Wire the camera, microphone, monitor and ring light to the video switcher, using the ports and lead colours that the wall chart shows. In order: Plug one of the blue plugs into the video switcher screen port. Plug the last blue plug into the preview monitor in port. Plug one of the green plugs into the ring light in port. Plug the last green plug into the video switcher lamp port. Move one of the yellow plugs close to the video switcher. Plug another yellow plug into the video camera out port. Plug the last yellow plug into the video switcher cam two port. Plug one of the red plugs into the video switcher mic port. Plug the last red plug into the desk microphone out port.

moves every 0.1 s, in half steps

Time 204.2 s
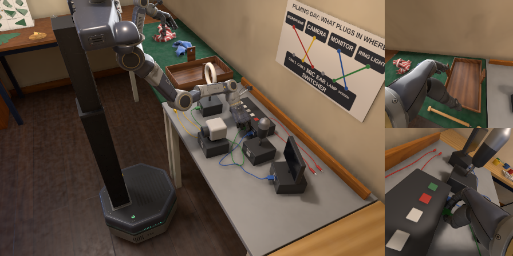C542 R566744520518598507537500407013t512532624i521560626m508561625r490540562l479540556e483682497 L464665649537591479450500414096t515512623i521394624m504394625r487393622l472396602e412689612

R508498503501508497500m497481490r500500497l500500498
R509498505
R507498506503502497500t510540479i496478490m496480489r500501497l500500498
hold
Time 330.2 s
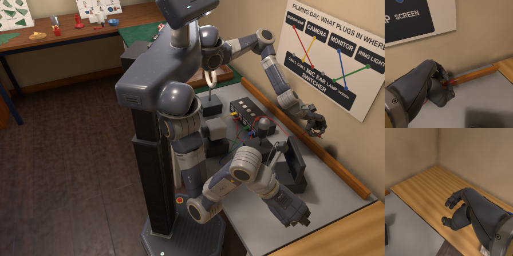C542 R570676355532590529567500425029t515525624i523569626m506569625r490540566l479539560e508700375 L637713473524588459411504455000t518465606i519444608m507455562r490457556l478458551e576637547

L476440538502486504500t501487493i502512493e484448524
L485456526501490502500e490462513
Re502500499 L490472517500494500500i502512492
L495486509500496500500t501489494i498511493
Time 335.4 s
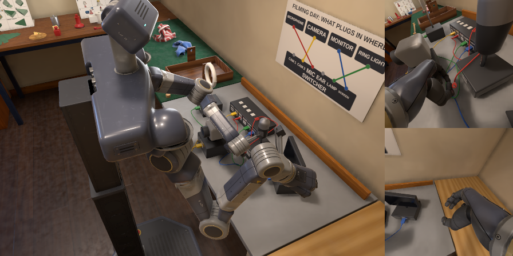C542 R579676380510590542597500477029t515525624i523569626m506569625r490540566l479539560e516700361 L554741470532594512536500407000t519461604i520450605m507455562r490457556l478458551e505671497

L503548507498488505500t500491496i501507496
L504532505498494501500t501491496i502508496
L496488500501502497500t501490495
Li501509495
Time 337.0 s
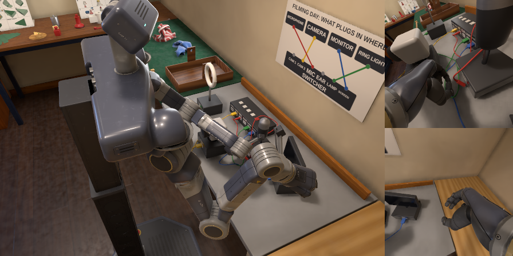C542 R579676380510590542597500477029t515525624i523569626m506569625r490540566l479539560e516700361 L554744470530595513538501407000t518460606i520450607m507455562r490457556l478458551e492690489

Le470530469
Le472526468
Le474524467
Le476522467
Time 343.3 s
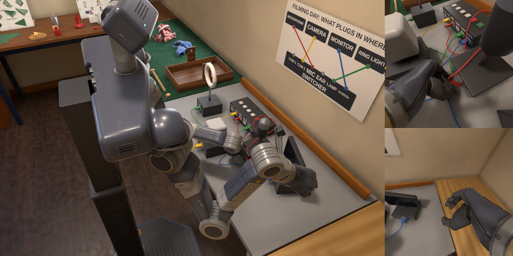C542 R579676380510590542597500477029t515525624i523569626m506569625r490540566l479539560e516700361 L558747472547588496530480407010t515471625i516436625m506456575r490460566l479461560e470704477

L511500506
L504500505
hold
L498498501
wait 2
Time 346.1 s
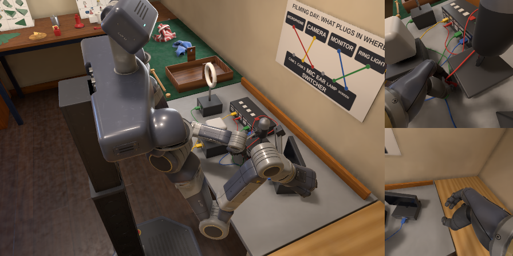C542 R579676380510590542597500477029t515525624i523569626m506569625r490540566l479539560e516700361 L559748472540592496533482407000t515463624i516441625m506456563r490458556l478459551e475702476

L498502494500496526500
L500504494501496528500
L500504494501498528500
L499506492499498529500
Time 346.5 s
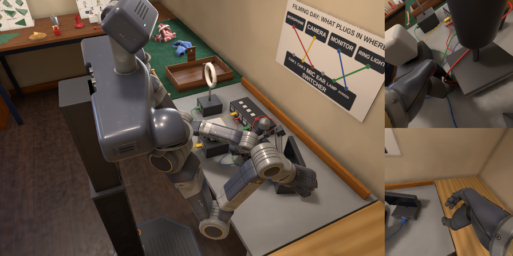C542 R579676380510590542597500477029t515525624i523569626m506569625r490540566l479539560e516700361 L558748471521598498538490408000t515462623i516441625m506455562r490457556l478458551e485697474

L499508492499498529500
L502504495500500526500t501495498i501505498
L503502497500500522500t501493498i501507498
L494496502500500494500t499503502i499498502m500502512r500502511l501503509
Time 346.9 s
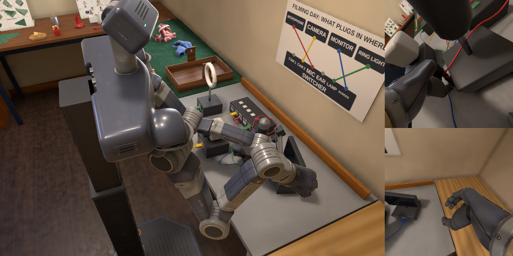C542 R579676380510590542597500477029t515525624i523569626m506569625r490540566l479539560e516700361 L558750469501600498540498408000t516457622i517446623m506455562r490457556l478458551e495689469

Lt499502502
L493498505t500500502i500500502
Lt500498501i500503501r500500502
Lt500496501i500505500
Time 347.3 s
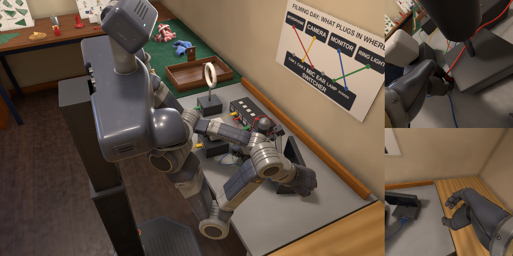C542 R578676380510590542597500477029t515525624i523569626m506569625r490540566l479539560e516700361 L558750470507600497540495408000t515459625i516445626m506457574r490459566l479461559e492692471

Lt500495500i501507498
Lt500494499i501505498
Lt501492497i502511497m500500499r500500499l500500499
Lt502485495i503516495m500500497r500500497l501500497
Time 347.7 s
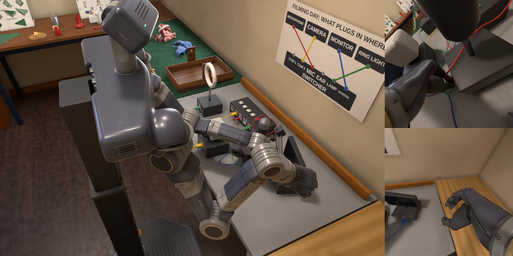C542 R579676380510590542597500477029t515525624i523569626m506569625r490540566l479539560e516700361 L558750469507600497540495408000t515457625i516447626m506457574r490460566l478461559e492692471

Lt502482494i503519493
Lm500500497r500500497l501499497
Li501517493m500500497r500500497l501499498
Lt502480493i501518492m500500497l500500498
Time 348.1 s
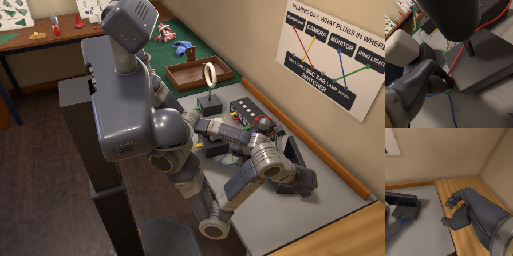C542 R579676380510590542597500477029t515525624i523569626m506569625r490540566l479539560e516700361 L558750469507600497540495408000t514458626i519450626m507457570r490460562l479460556e492692471

Lm500500497r500500497l500500498
Lt503480493m500500497l500500498
Lm500500497r500499497l500499498
Lm500500497r500499497l500499498
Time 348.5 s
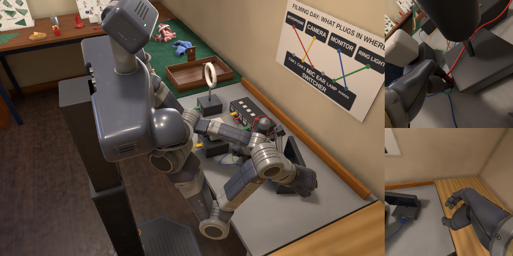C542 R579676380510590542597500477029t515525624i523569626m506569625r490540566l479539560e516700361 L558750469507600497540495408000t513457625i517449626m507456566r490459559l479460553e492692471

Lm500500497l500499498
Lm500499498r500499498
Lm500499498l500499499
Lr500498499
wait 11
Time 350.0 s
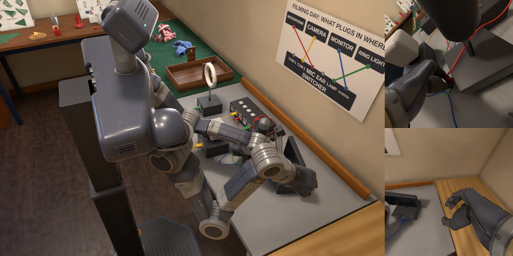C542 R579676380510590542597500477029t515525624i523569626m506569625r490540566l479539560e516700361 L558750469507600497540495408000t513457625i517449626m506455563r490457556l478458551e492692471

L493498499502500495500
L488496496504500490500
L481496495505500485500
L479496496504500479500
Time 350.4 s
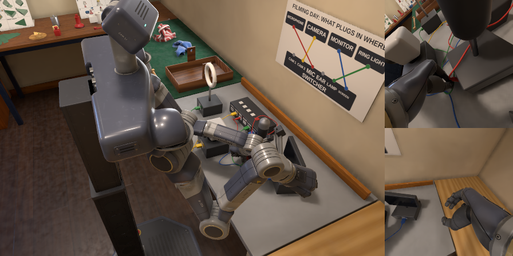C542 R579676380510590542597500477029t515525624i523569626m506569625r490540566l479539560e516700361 L556749469514599500539494408000t513457625i517449626m506455563r490457556l478458551e487696472

L480494499502502473500t503487496i502512495m500500502r500501502l500501501
L482494503499504470500t502495498i500505498m500500504r500501503l501501503
L485494506496504469500t502509499i498490501m500502508r500502508l501502507
L485496506495504472500t502502499i500498500m500501509r500501505l501501505
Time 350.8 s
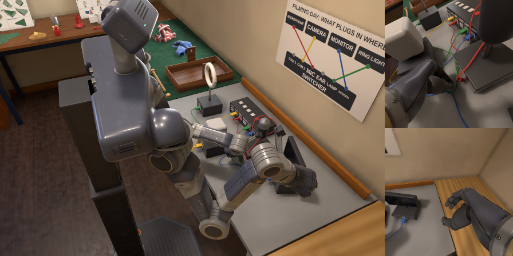C542 R579676380510590542597500477029t515525624i523569626m506569625r490540566l479539560e516700361 L554748469535594499535485407000t514459625i516447626m506456567r490458560l479460554e474703475

L489496505497504477500t501509499i499492499l500501502
L493496503498504484500t500509500i499492500m500500502r500500502l500500502
L494498500498502490500i499492500m500500501
hold
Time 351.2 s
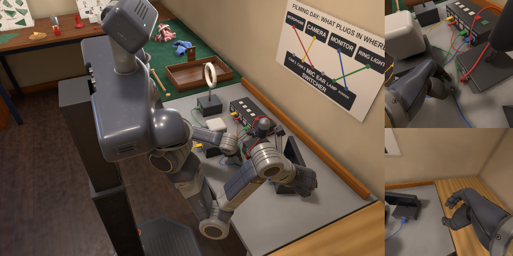C542 R579676380510590542597500477029t515525624i523569626m506569625r490540566l479539560e516700361 L553747469547588495530479407007t515469625i515437626m507457573r490459564l478460558e466706476

L498500501r500500502l500500501
hold
L498498501503500501500r500501501
L501498502505500502500
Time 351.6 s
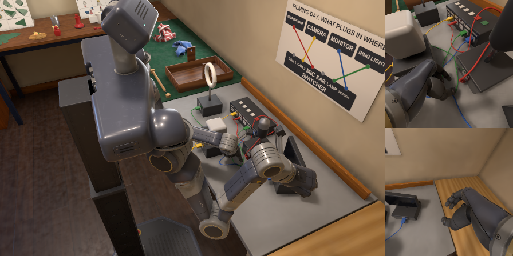C542 R579676380510590542597500477029t515525624i523569626m506569625r490540566l479539560e516700361 L553747469547588496530480407009t515470625i515436626m507457574r490459566l478460559e466706476

L506498500508498503500t500501500
L514496497514496507500
L518494497518496508500
L520496501515496505500
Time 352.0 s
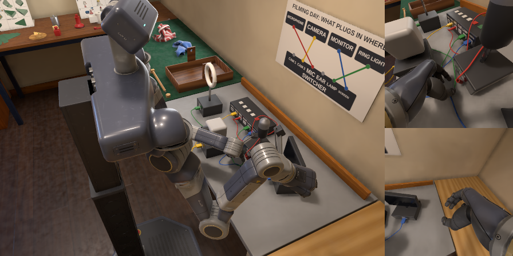C542 R579676380510590542597500477029t515525624i523569626m506569625r490540566l479539560e516700361 L556747469543590506533491406010t515471625i515436626m507457574r490460566l478460559e474703475

L517498504508498503500
L514496507
L512498508
L509500507500500500500
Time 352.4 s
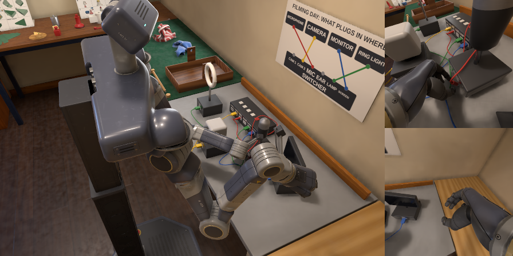C542 R579676380510590542597500477029t515525624i523569626m506569625r490540566l479539560e516700361 L559746470541590510534495406010t515471625i515436626m507457574r490460566l478460559e478701474

L506498504
hold
hold
hold
hold
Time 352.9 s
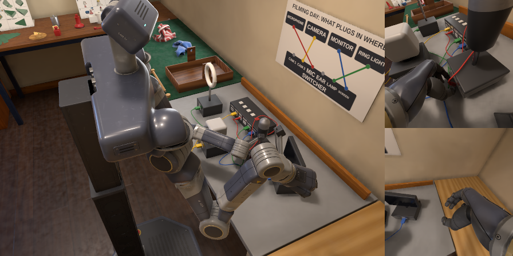C542 R579676380510590542597500477029t515525624i523569626m506569625r490540566l479539560e516700361 L560746471541591510534495406010t515471625i515436626m507457574r490460566l478460559e479701474

hold
L499500503
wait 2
L496498502
hold
Lt500495500i500505500
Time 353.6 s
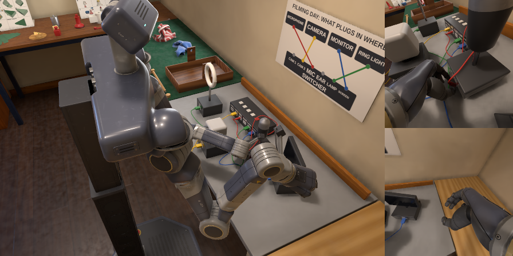C542 R579676380510590542597500477029t515525624i523569626m506569625r490540566l479539560e516700361 L560746471541591510534495406010t515471625i515436626m507457574r490460566l478460559e479701474

Lt500494500i500506500
Lt500494500i500506500
Lt500494500i501507500
Lt500497500
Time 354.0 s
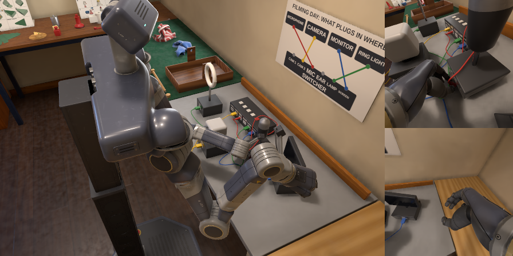C542 R579676380510590542597500477029t515525624i523569626m506569625r490540566l479539560e516700361 L560746471541591510534495406001t515465625i516442627m507457574r490460566l478460559e479701474

Lt501495498i501506498
Lt501490496i502510495m500500497r500500497l501500498
Lt501486494i502513494
Lm500500497r500500497l501500497
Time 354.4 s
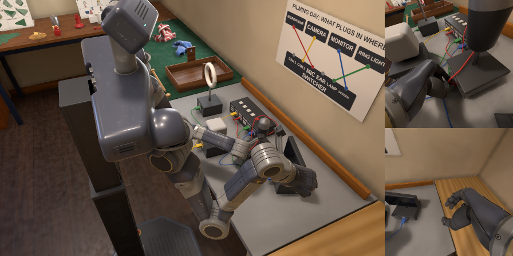C542 R579676380510590542597500477029t515525624i523569626m506569625r490540566l479539560e516700361 L560746471541591510534495406000t515465624i516444625m507456571r490460563l479460557e479701474

Lt501486496m500500497r500500497
Lt502486496i502513495m500500497r500500497l500500498
Li502514495m500500497r500500497l500500498
hold
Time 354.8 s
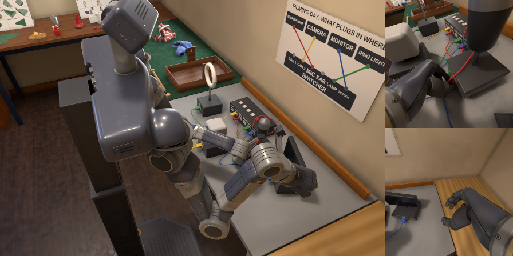C542 R579676380510590542597500477029t515525624i523569626m506569625r490540566l479539560e516700361 L560746471541591510534495406000t515464624i516443625m507456568r491460560l479460554e479701474

Lm500500497r500499497l500499498
L496492500
L493484499
L490474497m500500497r499499498l500499498
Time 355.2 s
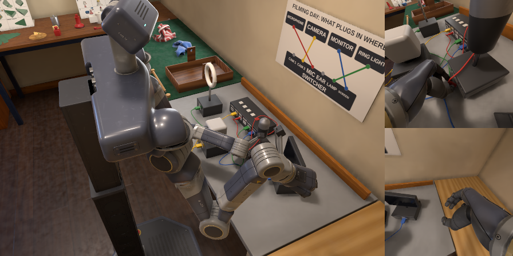C542 R579676380510590542597500477029t515525624i523569626m506569625r490540566l479539560e516700361 L560744471541591510534495406000t515464624i516443625m507456566r491459558l479459553e478701474

L486464497
L480454493
L474448489m500499499r500498499
L471444488
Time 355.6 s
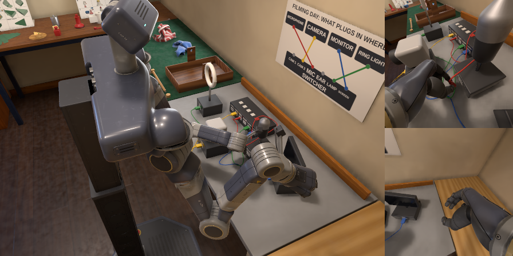C542 R579676380510590542597500477029t515525624i523569626m506569625r490540566l479539560e516700361 L555734469541590510534495406000t515464624i516443626m507456563r490458556l478459551e477702474

L472446490
L477456492i502509496
L483468494
L498500501t500500502i500499502m499501512r500503510l501502509
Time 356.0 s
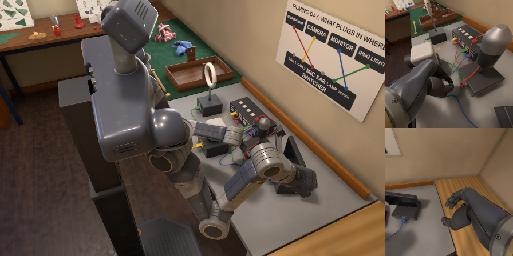C542 R579676380510590542597500477029t515525624i523569626m506569625r490540566l479539560e516700361 L551725467542590510534495406000t515459623i518449624m507455563r490457556l478459551e476702474

Li499499502
L502506504t500498501i500501501
Lt500495498i500505498m500500502l500500502
Lt501489496i502511496m500500498r500499499l500500498
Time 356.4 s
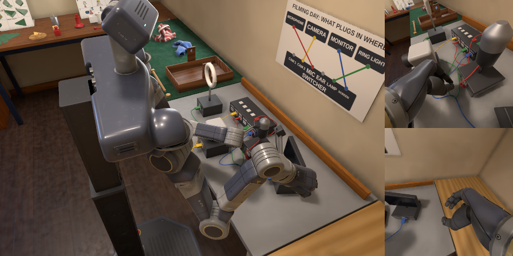C542 R579676380510590542597500477029t515525624i523569626m506569625r490540566l479539560e516700361 L552727467541591510534495406000t515460625i517448626m506456574r490460565l479461560e476702474

Lt501485494i502515494m500500497r500500498
L500506504497502499500t501490496i502510496r500500498
L505516507t501500499i500499499m500500501r500501500l500500501
L509532511495502498500t501510500i499489500m500500502r500500502
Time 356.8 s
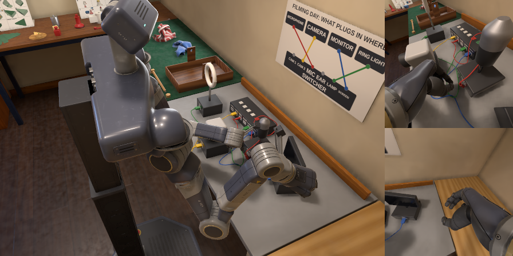C542 R579676380510590542597500477029t515525624i523569626m506569625r490540566l479539560e516700361 L553730468542590508533493406000t515460624i517448625m506456573r490460564l479461558e476702474

L514544514492506497500t500512500i498487500m500500502
L515550515492506497500t500510501l500500501
L514548514492504497500r500500501
L513540510495504498500
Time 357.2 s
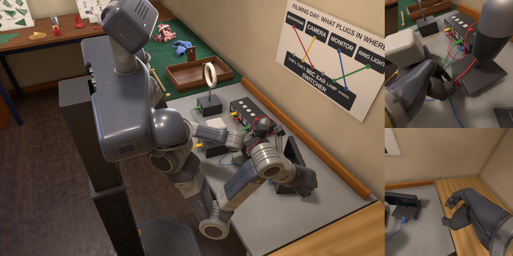C542 R579676380510590542597500477029t515525624i523569626m506569625r490540566l479539560e516700361 L557741471544590501529487405009t515471625i515436625m506456574r490460566l478461560e473703475

L509532507
L507524508499500498500
L509514507
L507506506
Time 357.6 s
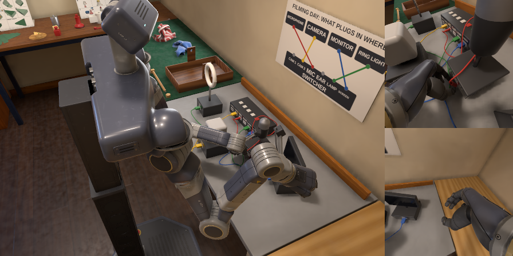C542 R579676380510590542597500477029t515525624i523569626m506569625r490540566l479539560e516700361 L560746472544590501529487405010t515471625i515436625m506456574r490460566l478461560e473703475

L506500504
hold
hold
hold
Lt500493500i500504501
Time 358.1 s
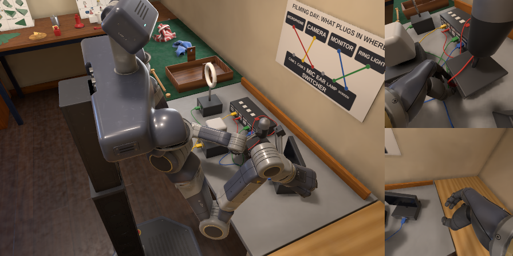C542 R579676380510590542597500477029t515525624i523569626m506569625r490540566l479539560e516700361 L561746472544590501529486405010t515471625i515436625m506456574r490460566l478461560e474703475

hold
Lt500494500i501506500
Lt500494499i501508499
Lt500499499i501505499
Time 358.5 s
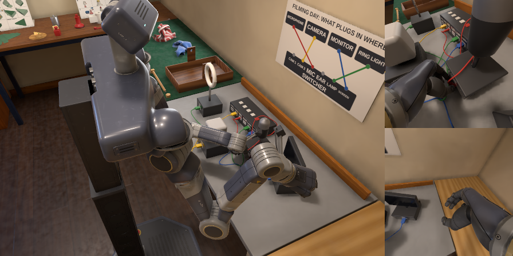C542 R579676380510590542597500477029t515525624i523569626m506569625r490540566l479539560e516700361 L561746472544590501529486405001t515465625i516441626m506456574r490460566l478461560e474703475

Lt501493498i501507498r500500499l501500499
Lt501487496i502512496m500500497r500500497l501500497
Lt502483494i503514494
Li502514494m500500497r500500497l501500497
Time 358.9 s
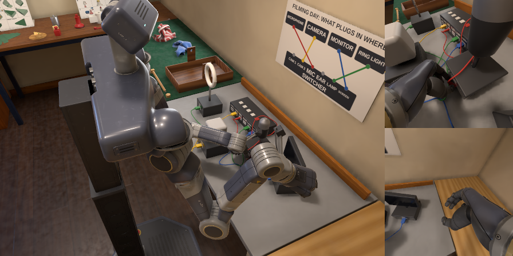C542 R579676380510590542597500477029t515525624i523569626m506569625r490540566l479539560e516700361 L561746472544590501529486405000t515464624i517442626m506456571r490460563l479461557e474703475

Li502515495m500500497r500500497l500500498
Lt502485495i502516494m500500497r500500497l500500498
Lm500500497r500500497l500500498
hold
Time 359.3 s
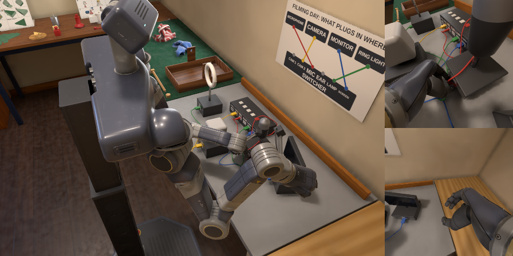C542 R579676380510590542597500477029t515525624i523569626m506569625r490540566l479539560e516700361 L561746472544590501529486405000t515464624i516442626m506456568r490460560l479461554e474703475

L498498501t502483494i503517493m500500497r500499497l500499498
L496492502t502482493i503518493l500499498
L496482502m500500497l500499498
L494470502503500501500t502482494m500500497r499499499
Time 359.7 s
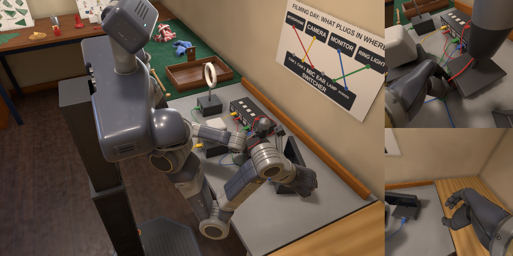C542 R579676380510590542597500477029t515525624i523569626m506569625r490540566l479539560e516700361 L560743473544590501529487405000t515463624i516442626m506456565r490459557l479459552e474703475

L494462502
L494456502504500500500m500499498r500499499l500499499
L494454507505500502500
L495452515505502502500
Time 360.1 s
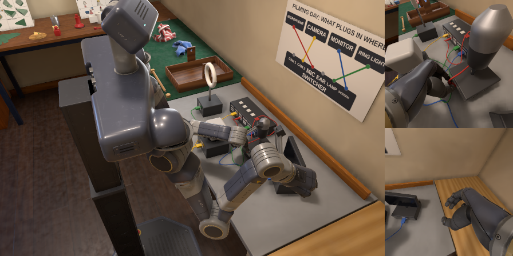C542 R579676380510590542597500477029t515525624i523569626m506569625r490540566l479539560e516700361 L560733474543590504529490405000t515463624i516442626m506455563r490458556l478458551e476702476

L495450524504502500500r499498499
L496448532506504500500
L496446538506504500500
L499446539506504500500
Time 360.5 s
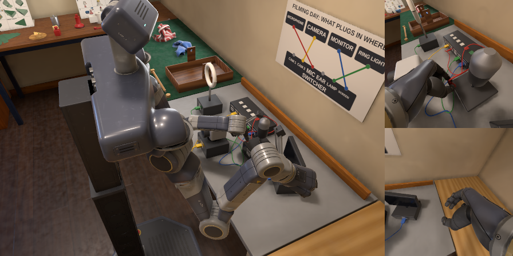C542 R579676380510590542597500477029t515525624i523569626m506569625r490540566l479539560e516700361 L559722481543590506526494404000t515463624i516442626m506455563r489457556l478458551e476702478

L501446539508504499500e513492521
L504446537506504500500
L509446537506506498500
L510448535505506496500
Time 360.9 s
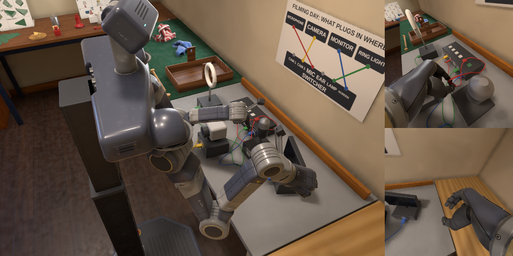C542 R579676380510590542597500477029t515525624i523569626m506569625r490540566l479539560e516700361 L561710489545589509522499402000t515463624i516442626m506455563r489457556l478458551e479700482

L507454532503504497500
L505466524
L502480514502502499500
L500490506
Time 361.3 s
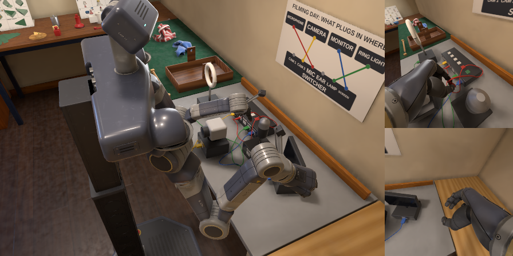C542 R579676380510590542597500477029t515525624i523569626m506569625r490540566l479539560e516700361 L563704494546589509520500402000t515463624i516442626m506455563r489457556l478458551e481699484

hold
hold
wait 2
L492496497499502498500
L485492491498506496500
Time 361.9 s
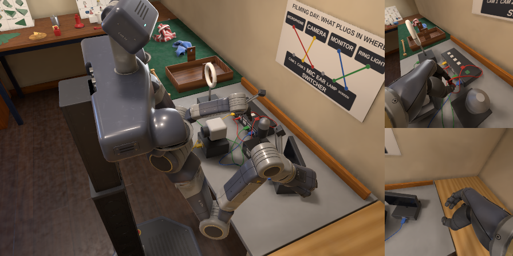C542 R579676380510590542597500477029t515525624i523569626m506569625r490540566l479539560e516700361 L563703493546588509519500402000t515463624i516442626m506455563r489457556l478458551e481699484

L476486484499510492500
L469482476498512490500
L463478472495514489500
L462478470495516489500
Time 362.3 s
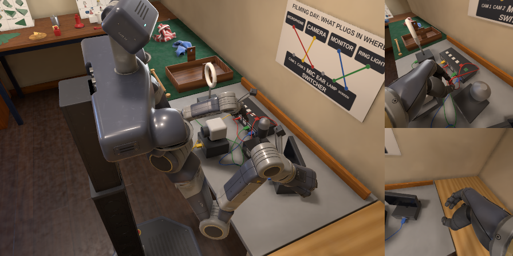C542 R579676380510590542597500477029t515525624i523569626m506569625r490540566l479539560e516700361 L557700488552585502510496401000t515463624i516442626m506455563r489457556l478458551e474702483

L465478471495516489500
L468480474495514489500
L475484480497510493500
L482490488498506496500
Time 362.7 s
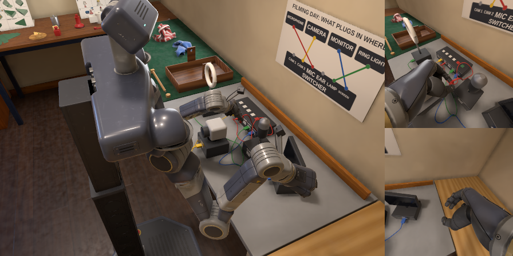C542 R578676380510590542597500477029t515525624i523569626m506569625r490540566l479539560e516700361 L551696482558581494500493400000t516463624i516442626m506455563r489457556l478458551e467705481

L491496495499504498500
L497500499
hold
hold
